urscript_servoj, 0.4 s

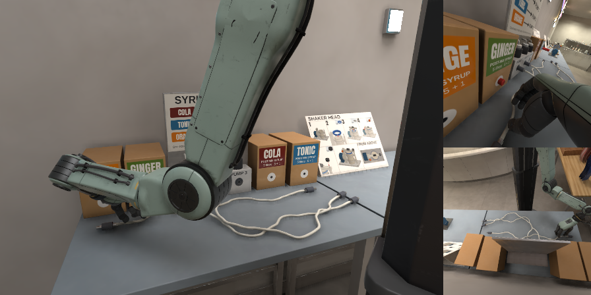R joints -16 15 77 -45 -102 127, 583 -37 37, 29 -20 -94, -36 -93 9, 33, tips 17 30 149, 31 82 150, 8 82 150, -13 48 80. Torso joints 779. Base. Camera -80 327 438, 62 -74 -26, -77 -64 -1
servoj([-0.2707, 0.2586, 1.3476, -0.7891, -1.7785, 2.2183])
rq_move(183)
set_thumb([0.017, 0.030, 0.149])
set_index([0.031, 0.082, 0.150])
set_middle([0.008, 0.082, 0.150])
set_ring([-0.013, 0.048, 0.080])
set_torso([0.779])
set_base([0.000, 0.000, 0.0000])

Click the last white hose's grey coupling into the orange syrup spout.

servoj([-0.2788, 0.1516, 1.5235, -0.8230, -1.6250, 1.9528])
set_thumb([0.018, 0.030, 0.149])
set_index([0.030, 0.082, 0.150])
set_ring([-0.014, 0.048, 0.080])
set_base([0.000, 0.000, 0.0002])
